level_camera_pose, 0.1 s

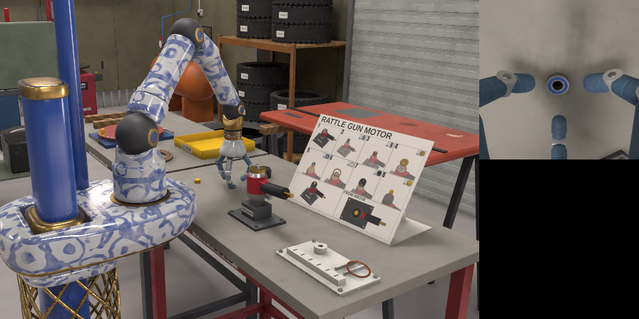R -21 609 1708, 0 100 -1, 73 0 -69, 56, tips 0 -36 137, 31 18 137, -31 18 137. Base. Camera 637, 0 30 95, 100 0 0
R495652677500600499573500431056t500500500i500500500m500500500 B500500500

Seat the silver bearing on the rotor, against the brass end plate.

R494653677500600499573500431056
